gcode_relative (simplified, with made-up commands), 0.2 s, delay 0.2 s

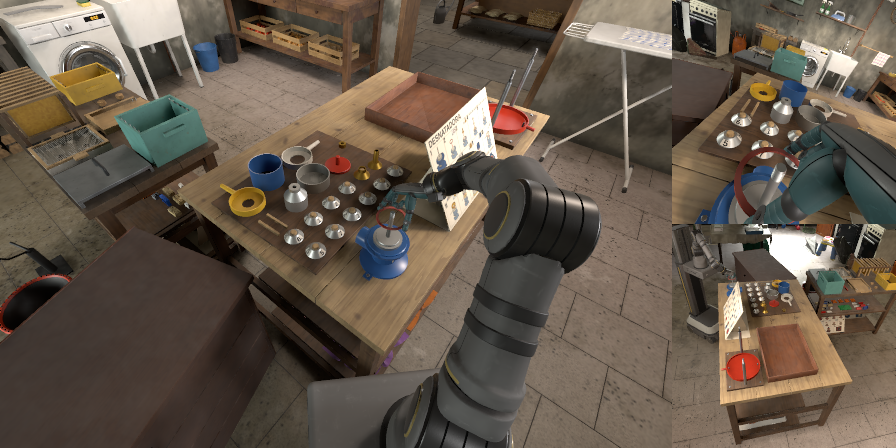R 516 -40 181, -23 36 -90, 85 53 -1, 52, tips 13 -5 105, 13 83 106, 5 37 58. Base. Head -6 49. Camera 18 151 741, 66 -7 -75, -10 -99 0

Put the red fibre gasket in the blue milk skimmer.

G91 G1 X0.1 Y0.3 Z-20.3 A0.0 B0.0 C0.0 S37.2
